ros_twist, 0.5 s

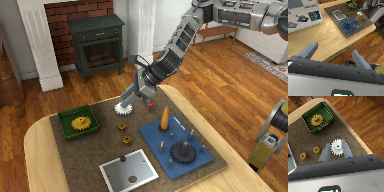R 458 -532 63, 51 -42 -75, -64 -77 0, 35. L 354 79 256, 41 -62 -67, -85 -52 -4, 110. Base. Camera 854 -58 601, -55 -53 -64, -72 69 4

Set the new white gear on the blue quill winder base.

right_twist: {linear: {x: -0.001, y: -0.009, z: -0.039}, angular: {x: 0.00, y: 0.00, z: 0.02}}
right_gripper: {position: 0.035}
left_twist: {linear: {x: 0.000, y: 0.000, z: 0.000}, angular: {x: 0.00, y: 0.00, z: 0.00}}
left_gripper: {position: 0.110}
cmd_vel: {linear: {x: 0.000, y: 0.000}, angular: {z: 0.000}}
